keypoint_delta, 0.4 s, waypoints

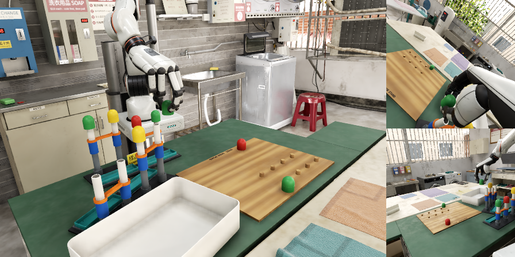R -95 225 850, 6 100 -5, 77 -8 -63, 29, tips 22 43 176, 34 92 177, 8 93 178, -14 61 80, -31 59 72. Base. Camera 1317, -2 34 94, 100 6 0

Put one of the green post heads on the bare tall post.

R460496488509499495489503517t501516495i499492498m500490496r499500500l501500500 B500500500
